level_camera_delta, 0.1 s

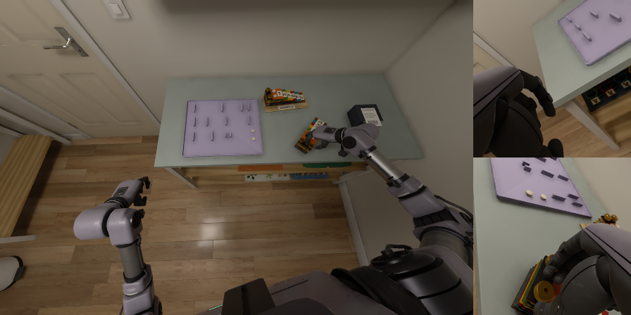R 372 697 338, 1 100 0, -76 1 65, 31, tips 15 24 125, 23 70 126, 5 69 125, -11 40 66, -27 38 59. L -359 638 95, 0 100 0, 15 0 -99, 15, tips 15 -25 109, 23 -67 109, 5 -43 74, -11 -40 66, -27 -38 59. Base. Head -17 69. Camera 784, 0 93 36, 100 0 0

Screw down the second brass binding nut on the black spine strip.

R500498501499449501499t500500500i500500500m500500501r500500500l500500500 L500500500500500500501t500500500i501500500m500500500r500500500l500500500 B500500500 E501500
